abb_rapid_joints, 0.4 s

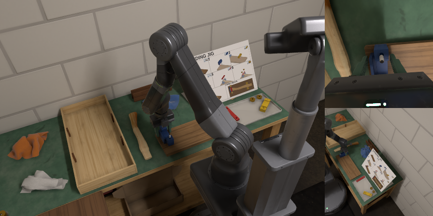R joints -32 45 108 0 28 29, 427 151 47, 0 0 -100, 4 -100 0, 56. Torso joints 492. Base. Camera -489 429 1050, 72 -22 -66, -36 -93 -7
MoveAbsJ [-31.7,44.7,107.6,-0.1,27.6,29.3], vmax, fine, tool0;
g_MoveTo 56.4;
Set_torso [492.0];
Set_base [0.0,0.0,0.0];

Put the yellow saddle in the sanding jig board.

MoveAbsJ [-31.1,39.2,107.9,0.0,32.6,30.2], vmax, fine, tool0;
g_MoveTo 43.4;
Set_base [0.1,0.1,0.0];
